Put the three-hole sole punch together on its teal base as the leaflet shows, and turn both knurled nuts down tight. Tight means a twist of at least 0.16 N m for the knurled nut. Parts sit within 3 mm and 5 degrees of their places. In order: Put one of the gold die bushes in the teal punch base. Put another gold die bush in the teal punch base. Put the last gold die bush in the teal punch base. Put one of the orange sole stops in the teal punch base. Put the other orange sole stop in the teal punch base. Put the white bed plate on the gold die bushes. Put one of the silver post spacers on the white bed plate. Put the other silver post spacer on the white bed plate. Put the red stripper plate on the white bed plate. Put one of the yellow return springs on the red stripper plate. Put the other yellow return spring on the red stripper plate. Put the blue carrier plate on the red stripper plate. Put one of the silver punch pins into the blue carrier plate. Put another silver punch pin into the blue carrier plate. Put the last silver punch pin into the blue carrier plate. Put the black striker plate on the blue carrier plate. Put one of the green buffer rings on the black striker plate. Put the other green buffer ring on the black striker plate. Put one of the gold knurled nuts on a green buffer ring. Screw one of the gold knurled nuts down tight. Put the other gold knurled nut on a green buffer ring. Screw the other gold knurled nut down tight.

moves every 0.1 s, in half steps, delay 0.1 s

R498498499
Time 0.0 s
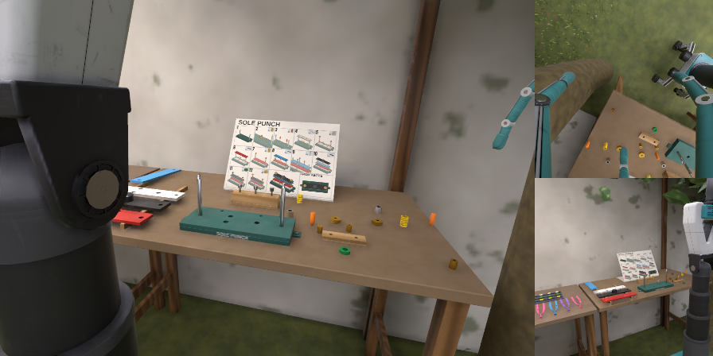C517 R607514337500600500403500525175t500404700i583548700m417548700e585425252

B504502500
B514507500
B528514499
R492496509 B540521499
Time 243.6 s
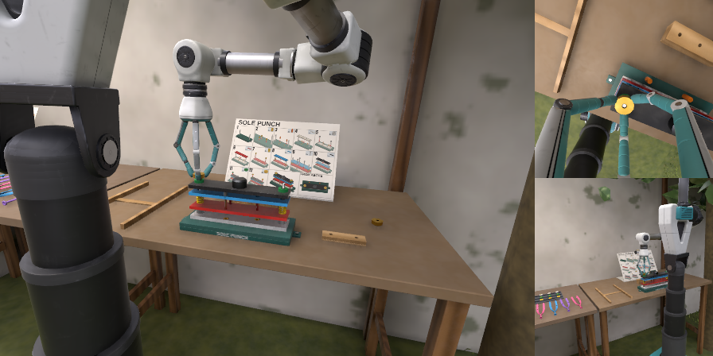C517 R457551424500600500591500458025t500481699i517510700m484509699e543476407

R498498499503650499500
R499496497503652499500i479489492
R499496497502652501500
R499496497500650500500t500510497i482491493m517493494
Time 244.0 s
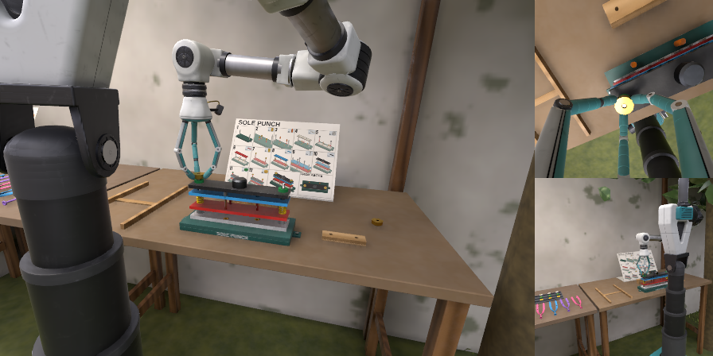C517 R457551424500600500527500404025t500481699i517510700m484509699e542482405

R499496497500650500500t500512496i479490492m519492493
R499496497500650500500t500508497i484492494m514495495
R498498496501650498500t500510497i482491493m516494494e496532481
R498498496501650498500t500508498i484492494m514495495
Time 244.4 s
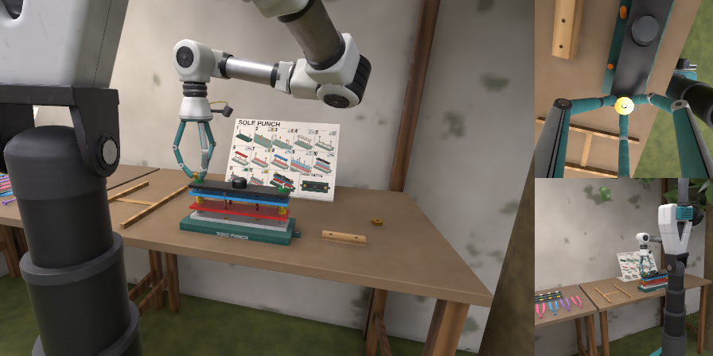C517 R457551424500600500444500417025t500481698i517510700m484509699e542488401

R498496496500646500500t500510497i482491493m516493494
R498496496500630500500t500512497i480490493m518492494
R498496496500608500500t500510498i482492494m516494495
R498496496501570498500t500512497i480490493m518493494
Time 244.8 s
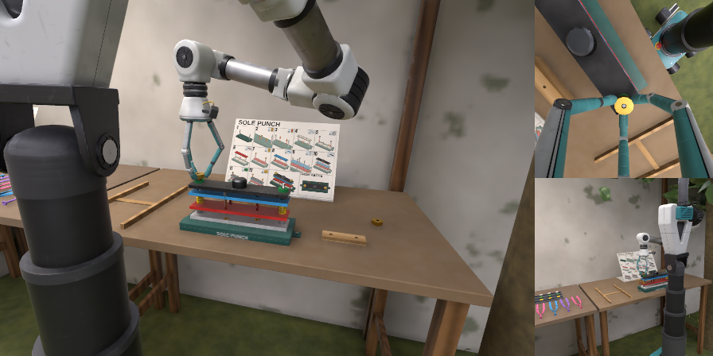C517 R457551424500600500401500483025t500481699i516510699m484509699e540494398

Rt500513496i478489492m520492493
Rt500511496i480490492m519492493
Rt500513496i479489492m521491493
hold
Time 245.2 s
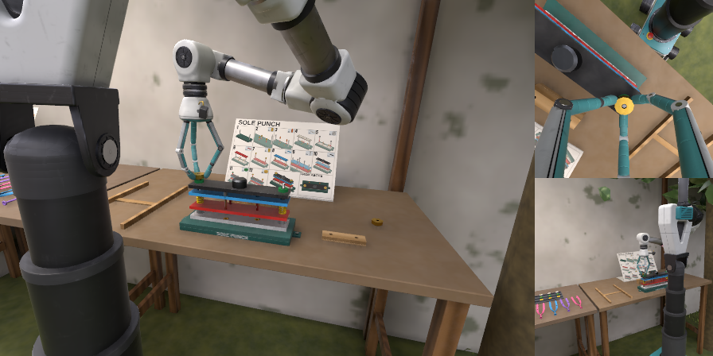C517 R457551424501600500400501506025t500481699i516510700m484509699e539497397

hold
Rt500506498i489494496m511496496
Rt500499500i500500501m500500499
Ri501500500m499500500
R496498495500494500500t500499500i501501500m499501500
R497498498500470500500t500498500i502501499m499501500
R497498498500440500500t500498500i502502500m499502500
R498498499500404500500t500497500i503502500m498502500
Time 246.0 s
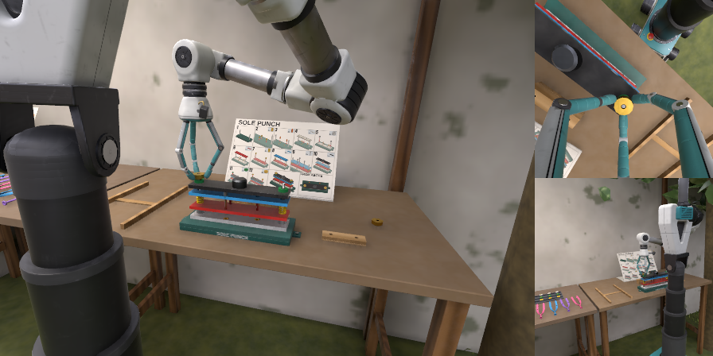C517 R457551424501600500400501501030t500478699i518511700m480510700e539496397

R499498497500376500500t500499500
R498498499500360500500t500499500i502500500
R497498498500354500500
R497498498498352499500
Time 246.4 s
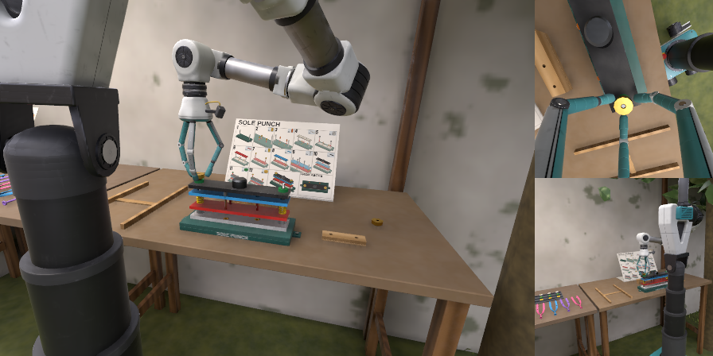C517 R457551424500600500418501442036t500476699i521513700m479512700e541491400

R498498499498350499500
R498498499500350500500t500499501
R499498497500350500500
R498498496500350500500e513458513
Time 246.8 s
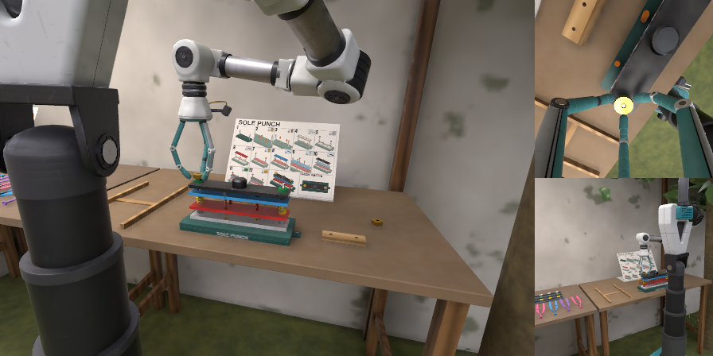C517 R457551424501600500491500400036t500476699i521513700m479512700e542485403

R498498496498350499500
R498498499498350499500
R498498499500350500500
R498498499500350500500
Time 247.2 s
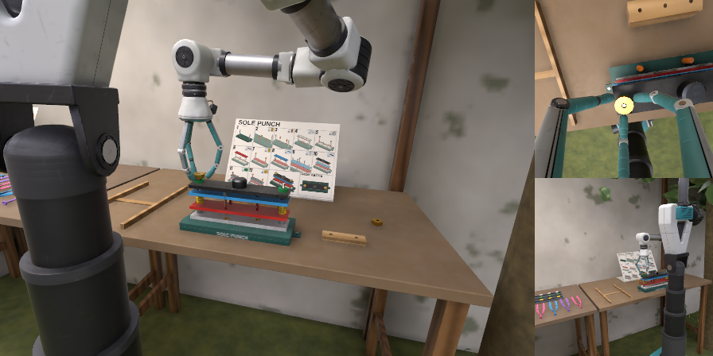C517 R457551424501600500570500428037t500475700i522513700m479512700e543479406

R498498499500350500500
R498496499498350499500
R497498498498350499500
R498498496498350499500
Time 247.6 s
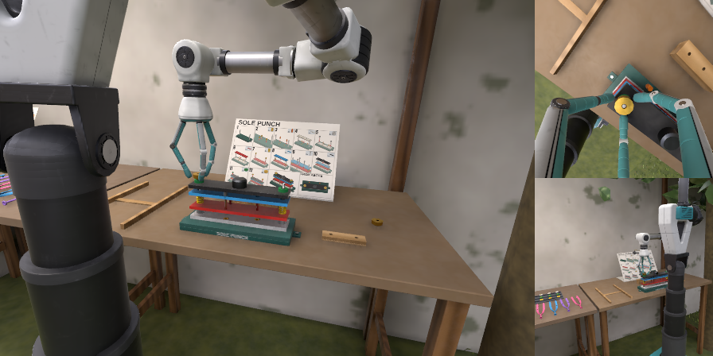C517 R457551424501600500600499507037t500475700i522513700m479512700e543474408

R497498498500350500500
R498498499500350500500
R498498499500350500500
R499498497498350499500
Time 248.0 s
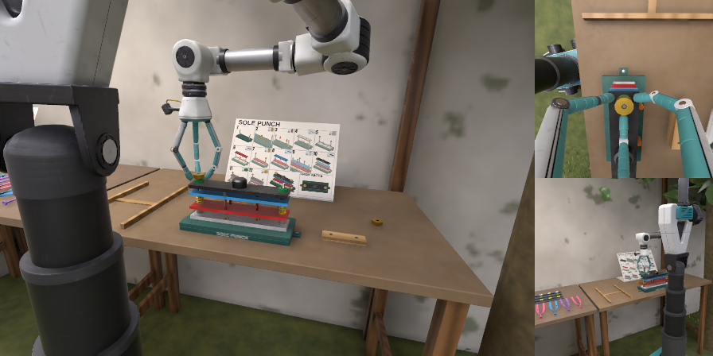C517 R457551424501600501560499580037t500475700i522513700m479512700e543469410

R498498496498354499500t500504500i497498500m503499500e502470508
R497498498498370499500t500506500i495497500m505497500
R498498499498392499500t500506500i495497500m505497500
R498496499500430500500t500506500i495497500m501500500
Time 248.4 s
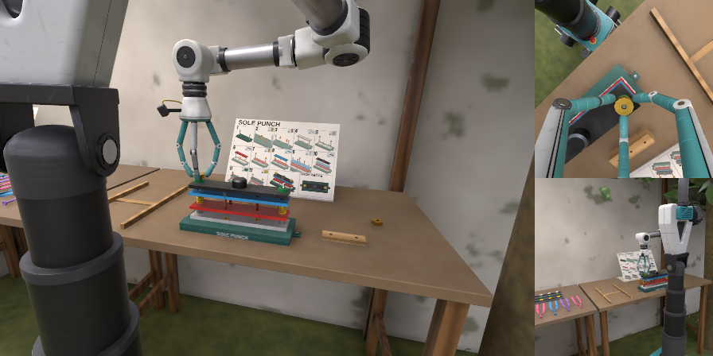C517 R457551424501600500480500598031t500479700i519511700m481511700e543465412

Rt500505498i495497498m506497498
R498498499500488500500t500512495i486492494m516492494
Rt500514494i483490492m520489492
Ri483490494m519490493
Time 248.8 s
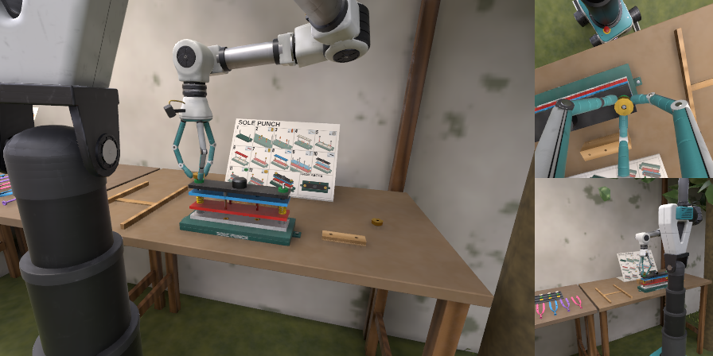C517 R457551424500600500452500588026t500482699i516510699m482510700e543463412

R498496499t500515495i482490493m521489492
R498496499500516500500t500518494i478488491m525487490
R498496499500540500500t500519494i477488491m526486490
R498496499500574500500
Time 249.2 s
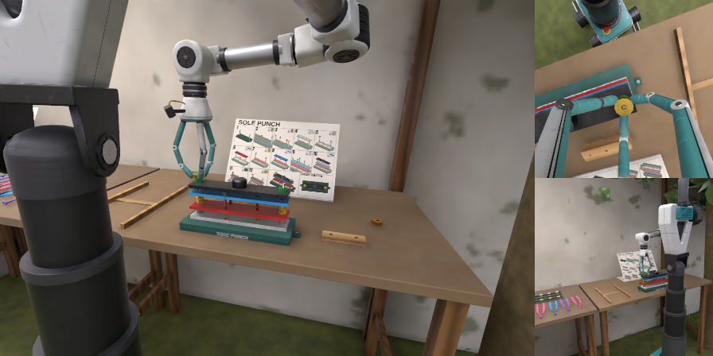C517 R457551424500600500455500589024t500482699i516508699m483510699e543463412

R498496499500606500500i475489491m524485490
R497496498502628501500i474490490m523484490
R497496498503638499500t500516495i477493492m519486492
R498496499501640498500t500513496i481495494m516488494e504518491
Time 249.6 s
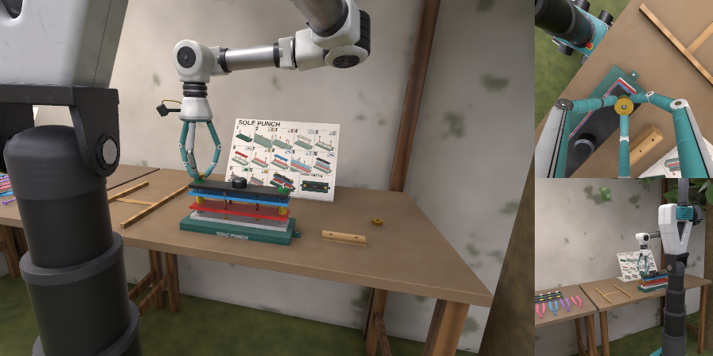C517 R457551424500600500513500599024t500482699i517508699m484510699e543466411

R498496499500642500500
R499496497500642500500m517488493
R499496497502642501500t500514496i480494493m519487492
R499496497500642500500i479493493m520487492
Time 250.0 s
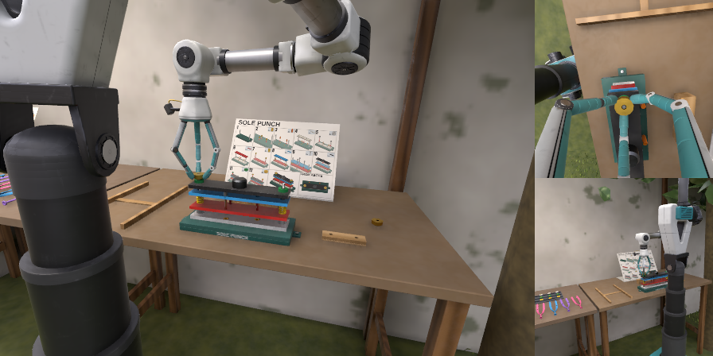C517 R457551424500600500581500558025t500482699i516509699m483510700e543470410

R499496497500642500500t500517494i477491491m522485490
R498498496500642500500t500519494i474490490m524484489
R498496496501642498500
R499496494501642498500i474491490
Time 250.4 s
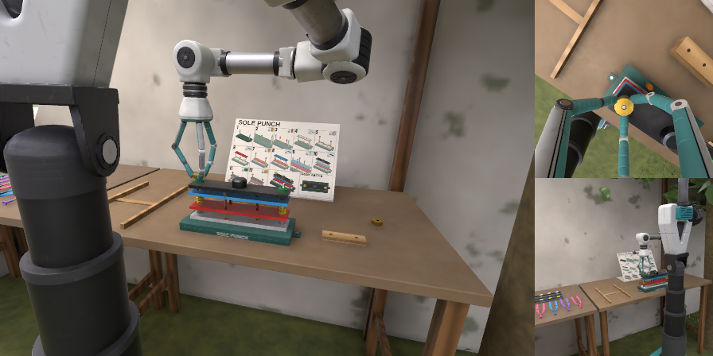C517 R457551424500600500598500480024t500482699i516509699m483510699e543475407

R499496494500642500500t500518494
R499496494502642501500e504524483
R497496493502642501500
R496496495500642500500
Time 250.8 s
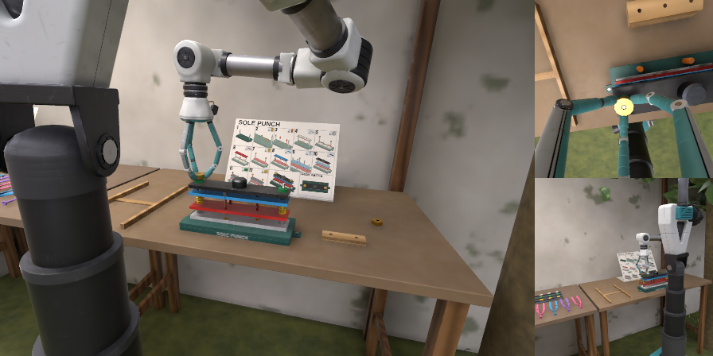C517 R457551424500600500553500415024t500482699i516509699m483510699e543480405

R496496495500642500500
R496496495500632500500
R496496495500614500500
R495496497500592500500
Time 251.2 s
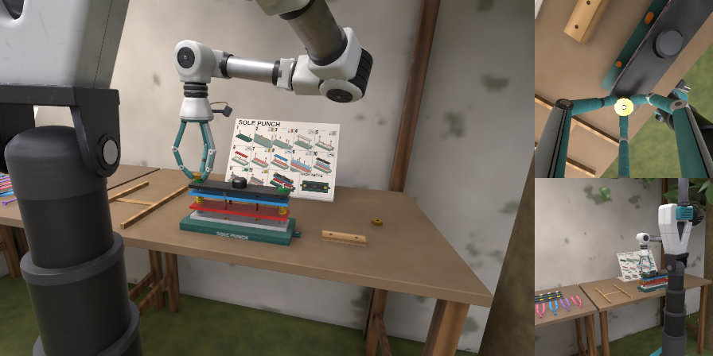C517 R457551424500600500476500403024t500482699i516509699m483510699e543485403

R495496497501572498500i473493490m524483489
R495496497501558498500m522481489
R496496495500552500500i471496490m521480490
R496496495500544500500i470497490m520479490
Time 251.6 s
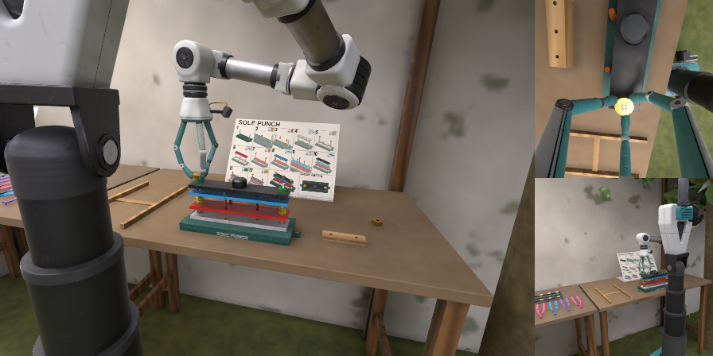C517 R457551424501600500439500421024t500482699i518506699m485512699e541489401

R496496495500534500500i469499490m520478490
R497498498500496500500
Ri469500490m519477490
hold
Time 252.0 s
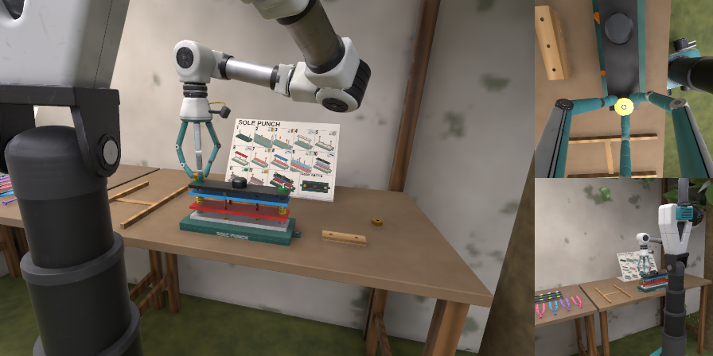C517 R457551424500600500429500429024t500482699i517506699m485512699e541490400

Rm519476489
hold
Rt500514495i477495492m518484492
Rt500505499i490500498m506493498
Rt500499500i500501500m499500500
Rt500499500i501501500m499500500
Rt500499500i501502500m498501500
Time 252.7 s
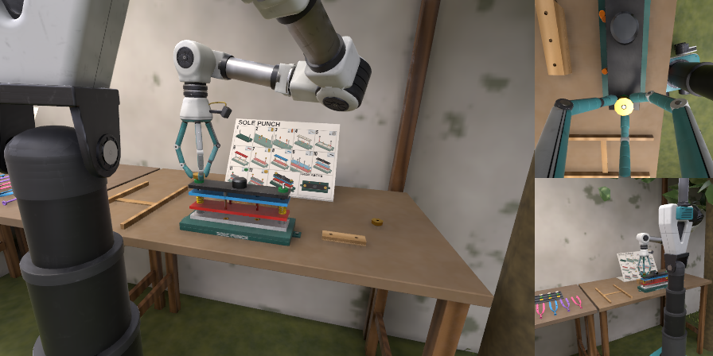C517 R457551424500600500432500426028t500480699i519507700m483512700e541490401

Rt500498500i501502500m498501500
Rt500495500i503504500m496502500
Rt500494500i504505500m496501500
Rt500496500i502504500
hold
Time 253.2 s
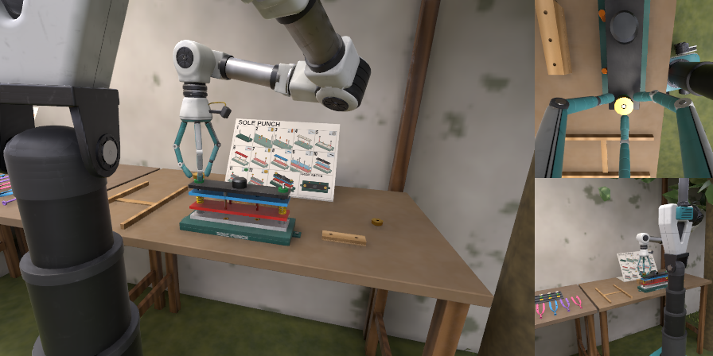C517 R457551424500600500432500426039t500474699i523512700m478514700e541490401

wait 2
R499476497t500498500i501501500m498500500
R504454498
R529434500500494500500
R562430500500484500500
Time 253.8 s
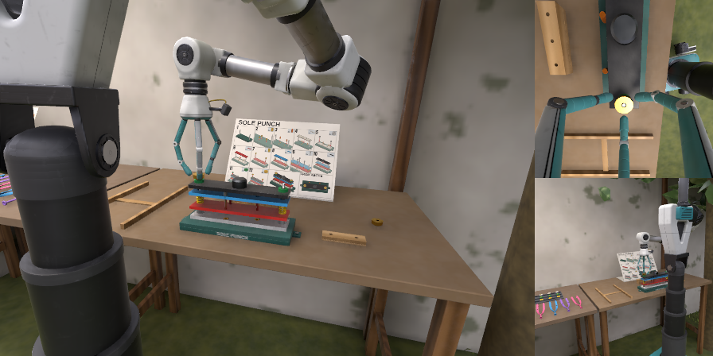C517 R457549424500600500432500427042t500472699i524514700m476514700e541489401

R604450501500468500500
R635476501500454500500
R651502502500438500500
R657516504501424498500
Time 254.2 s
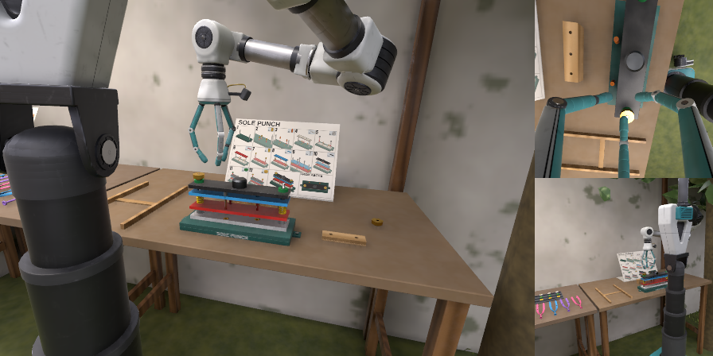C517 R472540425500600500444500417043t500472699i524514700m476514700e554480394

R654526504501416498500
R654530504501412498500
R654530504498412499500
R654532504498412499500
